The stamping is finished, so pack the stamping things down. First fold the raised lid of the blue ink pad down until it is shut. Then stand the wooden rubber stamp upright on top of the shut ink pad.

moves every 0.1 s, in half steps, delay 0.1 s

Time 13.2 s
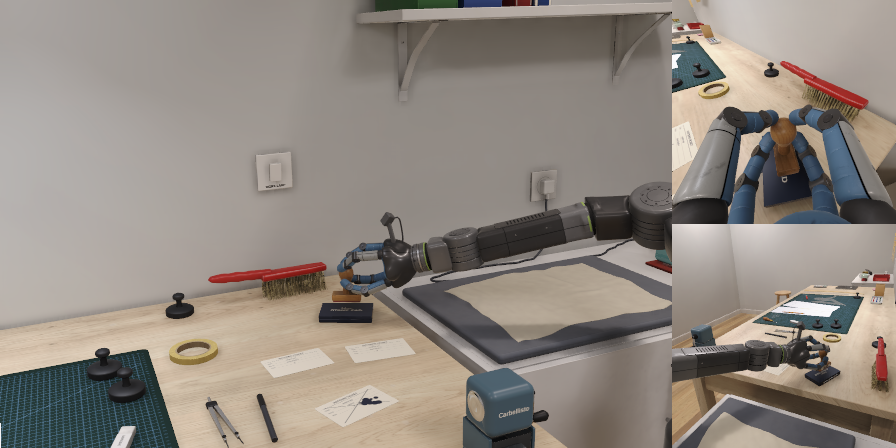C515 R507626604406525525535570562027t500480646i519500646m500523646r477500646e654591571

R496528498m497481491r520503490
R499528497
R498518499
R500510500
hold
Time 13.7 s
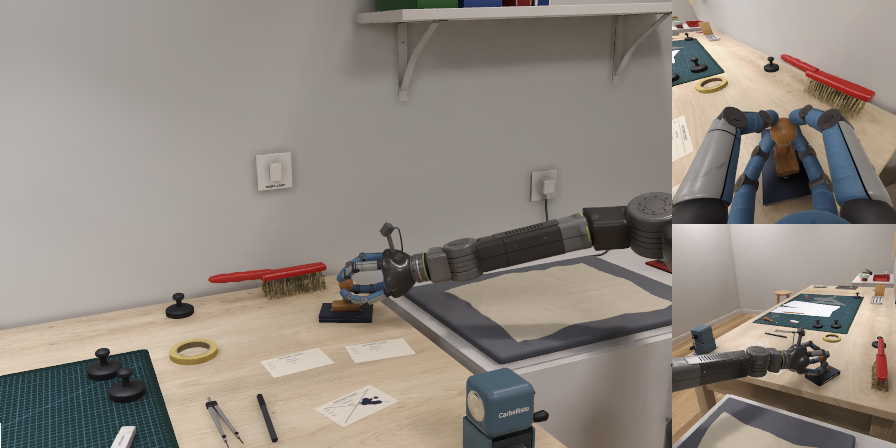C515 R507631604406525525535570563027t500480646i519500646m500523646r477500646e653596573

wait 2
R500500500t500508497i487501494m497486494r515502494
R500498500t500503499i495500498m499495498r505501498
Rt500499500i501500500m500501500r499500500
Rt500499500i501500500m500501500r499500500
Rt500498500i502500500m500502500r499500500
Rt500498500i502500500m500502500r498500500
Rt500494500i507500500m500505500r495500500
R503500499t500488500i513500500m500511500r489500499
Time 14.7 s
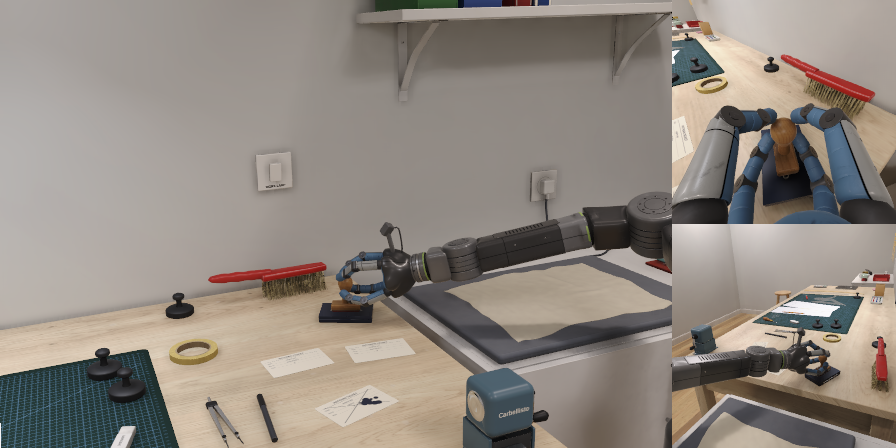C515 R507631604406525525535570562034t500476646i523500647m500526647r473499647e653596573

R514496496t500484501i518500500m500515500r485500500
R529492493t500481500i520500500m500518500r482501500
R550482486t500486500i515500500r487501500
R564472482
R566450483r497500500
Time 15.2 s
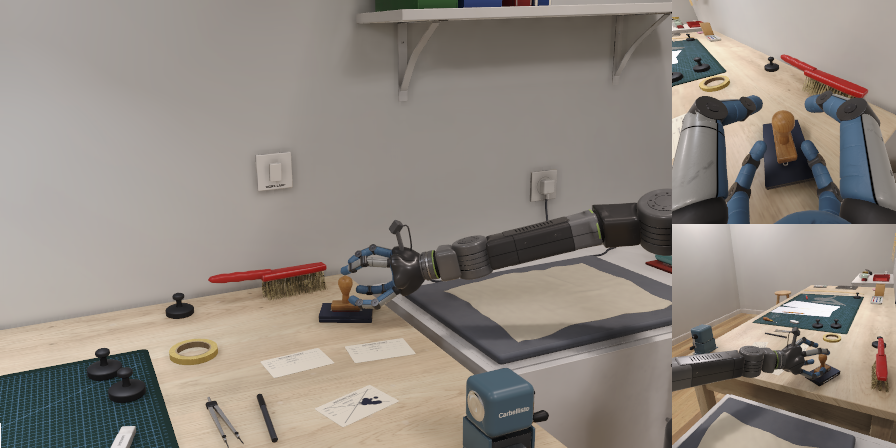C515 R513629602406525525535570562074t500455647i544500647m500545647r455500647e658595573

R556434484
R540426489
R525438491
R511460497
R504482497
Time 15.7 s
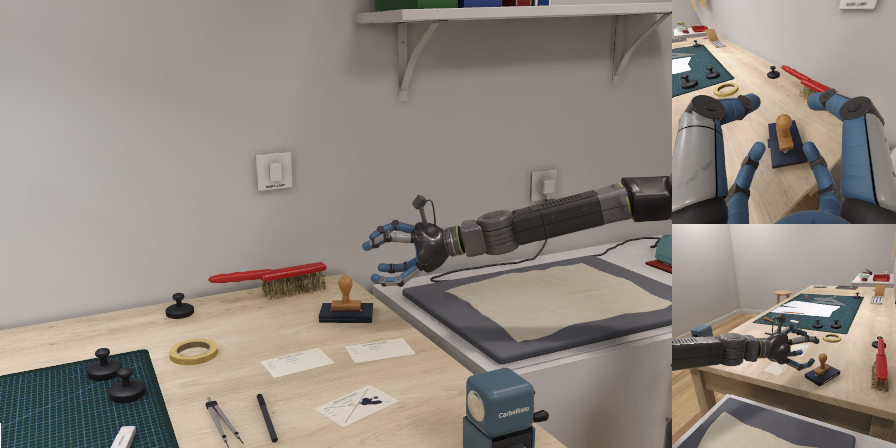C515 R523615599406525525535570562078t500453646i547500647m500547647r453500647e670582568

hold
hold
R500500500
hold
hold
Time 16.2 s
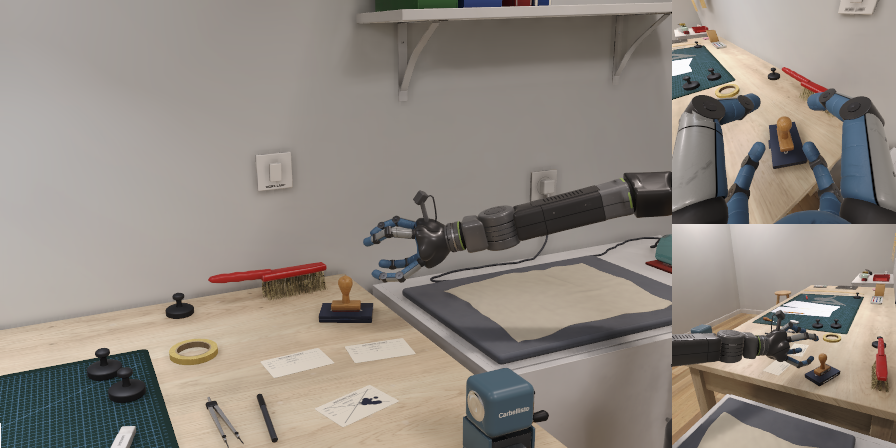C515 R523614599406525525535570562078t500453646i547500647m500547647r453500647e670579567

hold
hold
hold
hold
hold
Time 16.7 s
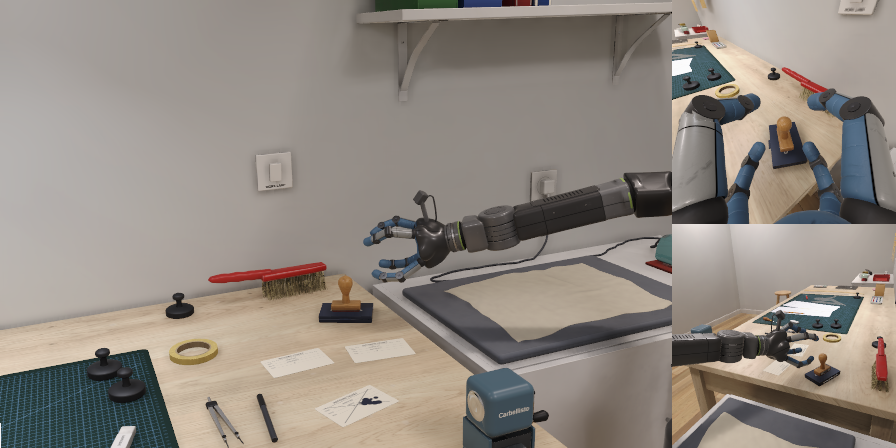C515 R523614599406525525535570562078t500453646i547500647m500547647r453500647e670579567

done
